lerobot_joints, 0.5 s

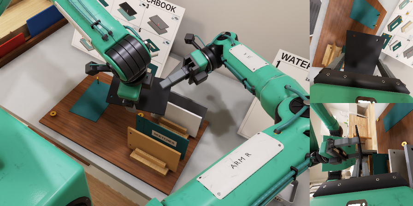R joints 98 24 -114 73 -9 100 -41, 530 -63 213, -85 43 -30, 40 15 -90, 5. L joints 111 12 -99 117 85 -92 35, 474 -11 206, 40 16 -90, 84 32 43, 100. Torso joints 558. Base. Camera 44 -311 771, 57 32 -76, 56 -83 7
{"right_j1.pos": 98.4, "right_j2.pos": 23.5, "right_j3.pos": -114.1, "right_j4.pos": 73.1, "right_j5.pos": -8.5, "right_j6.pos": 100.4, "right_j7.pos": -40.6, "right_grip.pos": 5, "left_j1.pos": 110.6, "left_j2.pos": 12.0, "left_j3.pos": -99.2, "left_j4.pos": 117.3, "left_j5.pos": 84.8, "left_j6.pos": -91.7, "left_j7.pos": 35.0, "left_grip.pos": 91, "t1.pos": 558.4, "forward.pos": 0.0, "left.pos": 0.0, "turn_left.pos": 0.0}

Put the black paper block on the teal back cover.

{"right_j1.pos": 98.4, "right_j2.pos": 23.6, "right_j3.pos": -114.1, "right_j4.pos": 73.3, "right_j5.pos": -8.5, "right_j6.pos": 100.4, "right_j7.pos": -40.5, "right_grip.pos": 32, "left_j1.pos": 110.6, "left_j2.pos": 12.1, "left_j3.pos": -99.2, "left_j4.pos": 117.3, "left_j5.pos": 84.9, "left_j6.pos": -91.7, "left_j7.pos": 34.9, "left_grip.pos": 82, "t1.pos": 558.4, "forward.pos": 0.1, "left.pos": -0.1, "turn_left.pos": 0.0}
